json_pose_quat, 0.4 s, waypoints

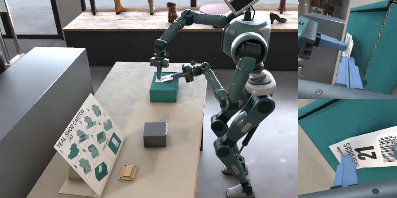R 542 -25 99, 9 19 -98, -97 23 -4, 0. L 453 -19 106, 96 -5 -26, -26 2 -97, 0. Base. Camera 398 1821 1060, 10 -85 -52, -99 -8 -7
{"right": {"position": [0.542, -0.025, 0.099], "rotation": [0.094, -0.618, 0.779, 0.048], "gripper": 0.000}, "left": {"position": [0.453, -0.019, 0.106], "rotation": [0.419, -0.543, 0.578, -0.441], "gripper": 0.000}, "base": [0.000, 0.000, 0.000]}

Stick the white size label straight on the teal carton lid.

{"right": {"position": [0.542, -0.025, 0.096]}, "left": {"position": [0.430, -0.008, 0.118], "rotation": [0.418, -0.543, 0.586, -0.432], "gripper": 0.012}}
